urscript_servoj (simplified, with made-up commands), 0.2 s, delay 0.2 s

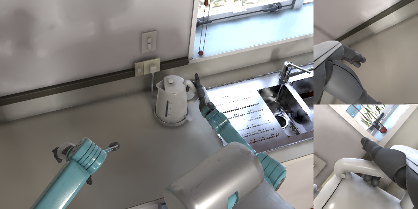R joints 6 31 15 86 5 -4 118, 570 -523 976, 94 34 3, 34 -94 -4, 0, tips 64 96 80, 21 55 101, 5 56 99. L joints 116 32 -79 111 76 -96 76, 479 100 1197, 0 0 -100, -100 0 0, 96, tips 15 12 123, 21 -106 124, 4 -106 125. Torso joints 324. Camera -74 392 2179, 42 -49 -76, -75 -67 2
right: servoj([0.1040, 0.5356, 0.2698, 1.4967, 0.0876, -0.0735, 2.0536])
right: rq_move(255)
right: set_thumb([0.064, 0.096, 0.080])
right: set_index([0.021, 0.055, 0.101])
right: set_middle([0.005, 0.056, 0.099])
left: servoj([2.0198, 0.5641, -1.3826, 1.9290, 1.3326, -1.6779, 1.3280])
left: rq_move(0)
left: set_thumb([0.015, 0.012, 0.123])
left: set_index([0.021, -0.106, 0.124])
left: set_middle([0.004, -0.106, 0.125])
set_torso([0.324])

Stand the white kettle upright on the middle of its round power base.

right: servoj([0.1096, 0.5328, 0.2671, 1.4847, 0.0868, -0.0649, 2.0519])
right: set_thumb([0.064, 0.096, 0.079])
right: set_index([0.021, 0.060, 0.109])
right: set_middle([0.005, 0.074, 0.110])
left: servoj([2.0202, 0.5635, -1.3826, 1.9279, 1.3327, -1.6779, 1.3274])
